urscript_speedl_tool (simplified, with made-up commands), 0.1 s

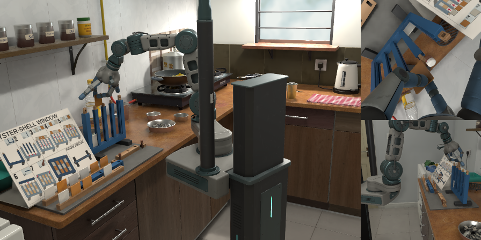R -387 438 1794, -48 86 16, -73 -50 47, 0, tips 0 5 148, 126 0 136, 0 20 158, -127 0 135. Base. Camera 1548, -1 30 95, 100 4 0

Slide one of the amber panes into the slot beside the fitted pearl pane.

speedl(in_tool([-0.009, -0.045, 0.078, 0.00, 0.00, 0.00]), a=5)
rq_move(255)
set_thumb([0.000, 0.000, 0.000])
set_index([0.000, 0.000, 0.000])
set_middle([0.000, 0.000, 0.000])
set_ring([0.000, 0.000, 0.000])
set_base([0.000, 0.000, 0.00])
